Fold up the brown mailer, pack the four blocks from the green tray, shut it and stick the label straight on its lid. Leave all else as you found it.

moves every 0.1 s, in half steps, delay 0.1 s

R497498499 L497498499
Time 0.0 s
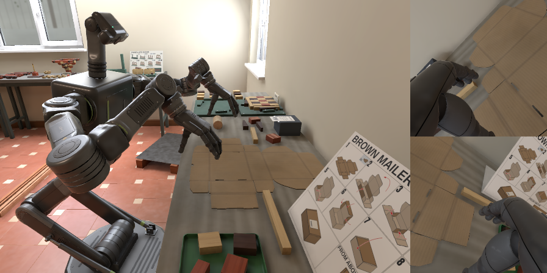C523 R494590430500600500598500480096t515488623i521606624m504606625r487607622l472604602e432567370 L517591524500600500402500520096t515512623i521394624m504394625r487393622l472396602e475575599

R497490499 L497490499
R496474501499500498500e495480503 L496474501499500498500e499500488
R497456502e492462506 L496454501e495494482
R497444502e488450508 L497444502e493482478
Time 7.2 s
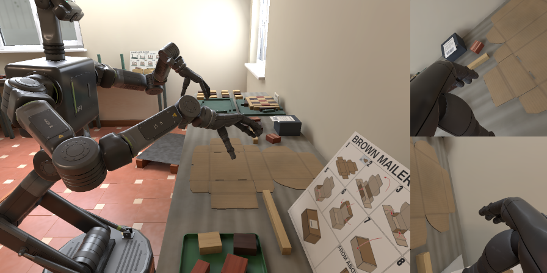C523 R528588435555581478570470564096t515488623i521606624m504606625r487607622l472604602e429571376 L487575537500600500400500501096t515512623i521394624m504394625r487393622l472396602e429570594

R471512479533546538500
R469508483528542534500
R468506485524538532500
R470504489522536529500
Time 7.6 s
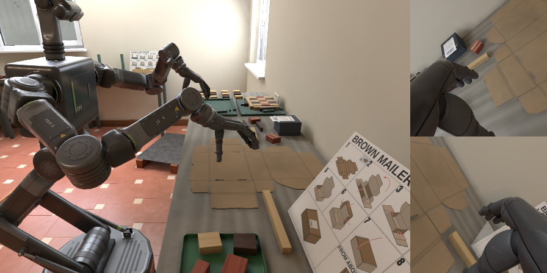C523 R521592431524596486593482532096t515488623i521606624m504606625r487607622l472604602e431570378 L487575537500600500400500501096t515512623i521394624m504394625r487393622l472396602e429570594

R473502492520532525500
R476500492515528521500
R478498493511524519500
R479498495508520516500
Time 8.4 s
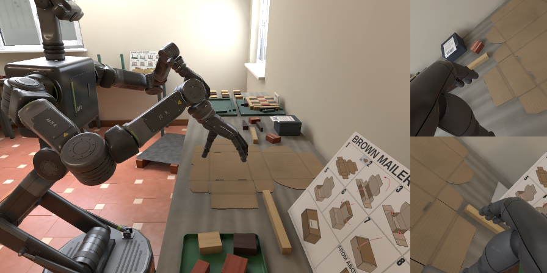C523 R512593429496600500600504499096t515488623i521606624m504606625r487607622l472604602e433570380 L487575537500600500400500501096t515512623i521394624m504394625r487393622l472396602e429570594

hold
R497498499500500500500
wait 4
R497494499
hold
hold
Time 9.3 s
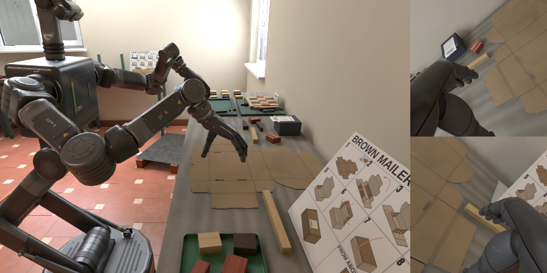C523 R512593428496600500600504499096t515488623i521606624m504606625r487607622l472604602e432570380 L487575537500600500400500501096t515512623i521394624m504394625r487393622l472396602e429570594

hold
R522520500 L533526499
R543544500 L568554500501500502500
R553558500 L584570499
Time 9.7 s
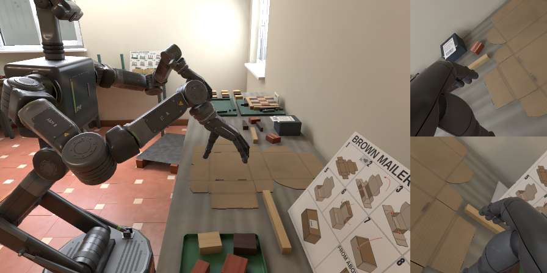C523 R515595428496600500600504499096t515488623i521606624m504606625r487607622l472604602e433570381 L491579537499600500400499501096t515512623i521394624m504394625r487393622l472396602e429571593

R555556499 L585566497499500503500
R554552497 L583564497
R548546499 L581564498500500500500
R529528500 L582566500500500500500
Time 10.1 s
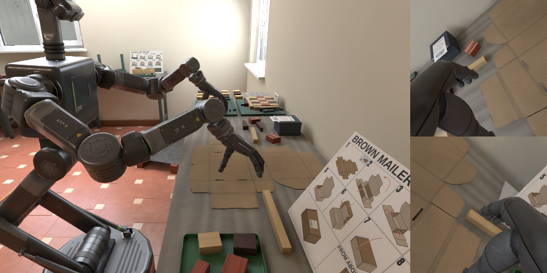C523 R525606428495600500600505499096t515488623i521606624m504606625r487607622l472604602e437573388 L507591536497600500400497501096t515512623i521394624m504394625r487393622l472396602e433575587

L584566499
R499498498 L584564499500500500500
L577560496
L548538499
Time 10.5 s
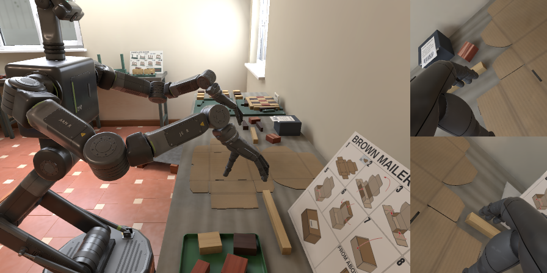C523 R529610428496600500600504499096t515488623i521606624m504606625r487607622l472604602e438574391 L526607536495600500400495502096t515512623i521394624m504394625r487393622l472396602e438577578

L519512499
hold
hold
hold
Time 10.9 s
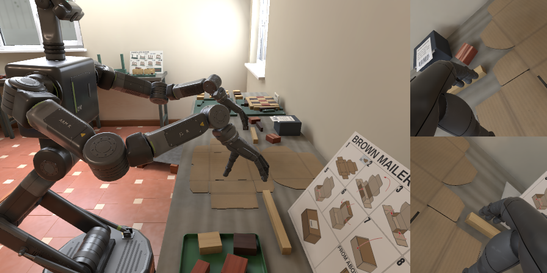C523 R529610428496600500600504499096t515488623i521606624m504606625r487607622l472604602e438574391 L531610536496600500400496502096t515512623i521394624m504394625r487393622l472396602e440577573

hold
hold
L497496499
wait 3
R493522507500504500500 L498526501
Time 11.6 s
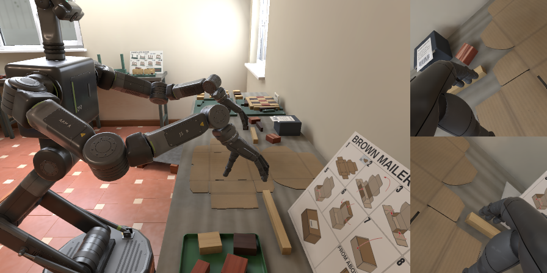C523 R529610428496600500600504499096t515488623i521606624m504606625r487607622l472604602e438574391 L531610536496600500400496502096t515512623i521394624m504394625r487393622l472396602e440577573

R486546512500508500500 L498554501
R485562513500508500500e492526506 L497572499
R491558508e493520505 L497566499500500500500
R497550502500502500500 L496552501
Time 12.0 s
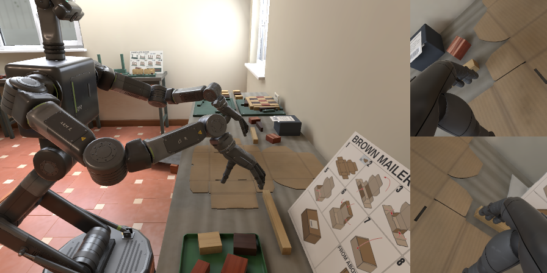C523 R527620430496600500600504494096t515488623i521606624m504606625r487607622l472604602e437578392 L531621536496600500400496502096t515512623i521394624m504394625r487393622l472396602e439581572

R497538499 L497532499
R497532499 L496522498
R497530499 L496520498
R498516501
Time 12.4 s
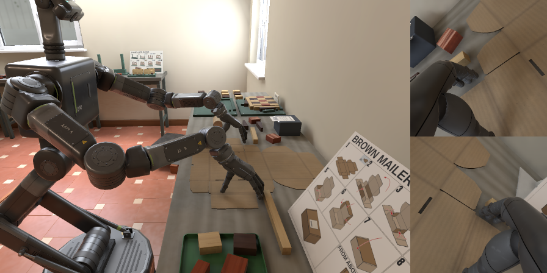C523 R527629430496600501600504494096t515488623i521606624m504606625r487607622l472604602e436581393 L531629536496600500400496501096t515512623i521394624m504394625r487393622l472396602e437585571

L497508499
hold
hold
R497508499
R496506501501498504500m501501501 L492504496e502496503
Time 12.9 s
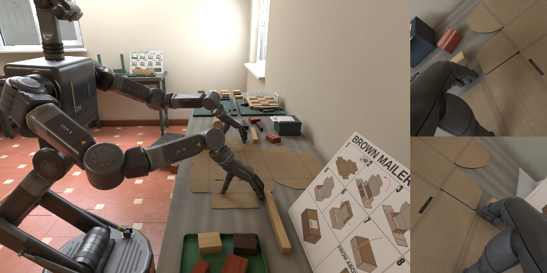C523 R527629430497600500600503494096t515488623i521606624m504606625r487607622l472604602e435582393 L531629536497600500400497501096t515512623i521394624m504394625r487393622l472396602e437585571

R497502502501492504500 L484500487
R488502503501490504500m501501501 L475498485m501500501
R476502504 L468498493
R463502503499496503500 L458498499m501503501
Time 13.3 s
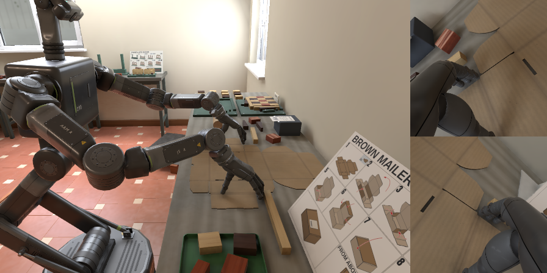C523 R527629431497600500600503497096t515488623i521606624m503607625r487607622l472604602e435582392 L528629534497600500400497501096t515512623i521394624m503391625r487393622l472396602e436585572

R453502503m502496501 L450498501
R445502501 L443500502499498503500m501504501
R438500501501498504500m501495501 L436500502
R432502500m500495501 L429500502
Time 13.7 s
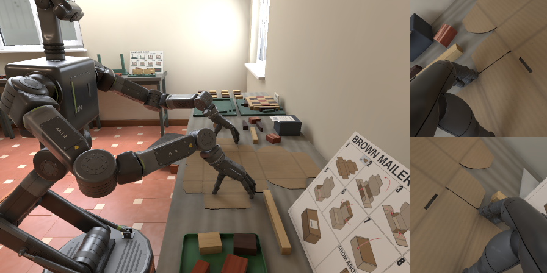C523 R519629431497600500600503499096t515488623i521606624m505610625r487607622l472604602e430584387 L519629534497600500400497501096t515512623i521394624m504392625r487393622l472396602e431588578

R430502500m499494501 L425500503501498502500m500504501
R428502501e464502462 L425500503
R426502502501498502500i500499500m499495501 L425500503e464504539
R428502501m500495501 L425500503m499503500e464500536
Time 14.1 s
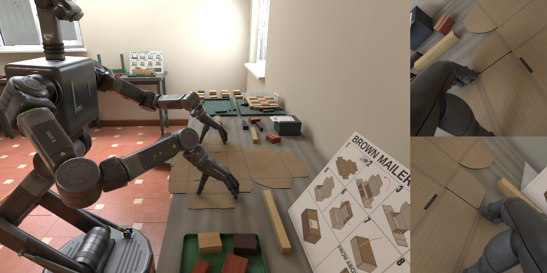C523 R507629431497600500600503500096t515488623i521606624m505608625r487607622l472604602e423585379 L507629534497600500400497500096t515512623i521394624m505393626r487393622l472396602e423591586

R431502501501498504500 L427500503499498503500e464500532
R435502501 L432500503
R441502502m500496501 L441500502
R450502501m499496501 L450500501
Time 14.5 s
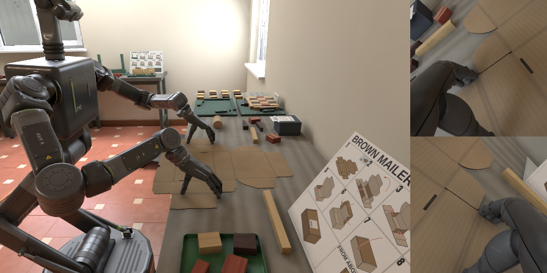C523 R492629432497600500600503501096t515488623i521605624m504606625r487607622l472604602e415585372 L490629534497600500400497499096t515512623i521394624m504394625r487393622l472396602e415591593

R457502500 L458500502
R473498499499498503500 L472494502
R490488500 L493486500m500501500
R502468499499500503500 L504466499
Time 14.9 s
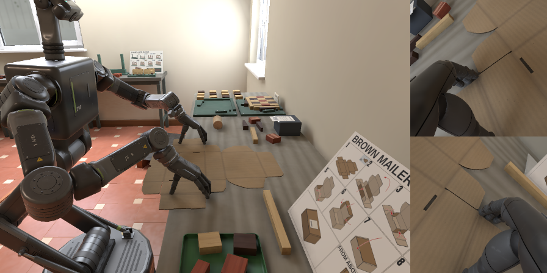C523 R484629432497600500600503502096t515488623i521605624m504606626r487607622l472604602e411585369 L482629535496600500400496499096t515512623i521394624m504395625r487393622l472396602e410591596

R504444499m500501500 L504444499m500498500
R500446500m500503499 L500446500
R497468499 L500468500
L498492501
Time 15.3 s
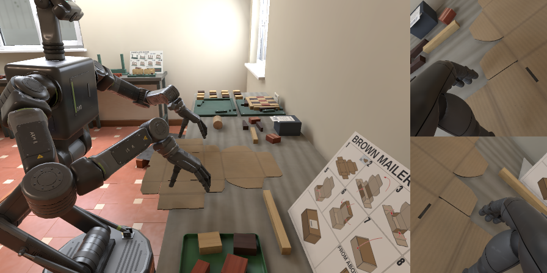C523 R485620432496600500600504502096t515488623i521605624m503604626r487607622l472604602e413582369 L482620535496600500400496499096t515512623i521394624m504394626r487393622l472396602e413589596

hold
Rm501501500
hold
Lt517492502i501493497m500497499
Lt548461497i502482491m500485497r499493498l499498499
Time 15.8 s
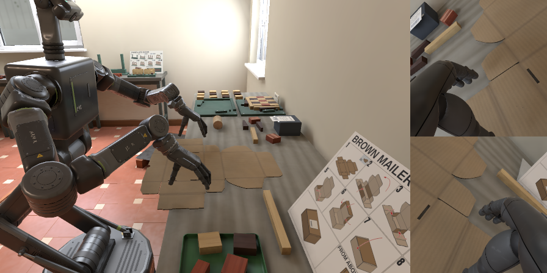C523 R484619431495600500600505502096t515488623i521605624m504606625r487607622l472604602e414582369 L482619535496600500400496499096t516512623i521394624m504394626r487393622l472396602e414589596

Lt559431480i504469480m500473492r498479491l496494496
Lt537412460i505470477m500462482r496474486l492488490
Lt496419454m500473484r496473481l491486488
R498498501 Lt479448469i502493493l492487487
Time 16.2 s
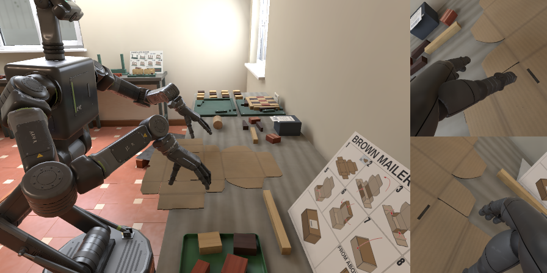C523 R484619431496600500600505502096t515488623i521605624m504606625r487607622l472604602e414582369 L482619535496600500400496499058t579433597i526362604m504358613r485370611l467388597e414589596

Lt482478487i501497496m501492492r499490491
Lt490493497i500497496r499496495
Ri500498501 Ll499498497
Rt517509502i501506498m500503500r500501500 Lm500499499
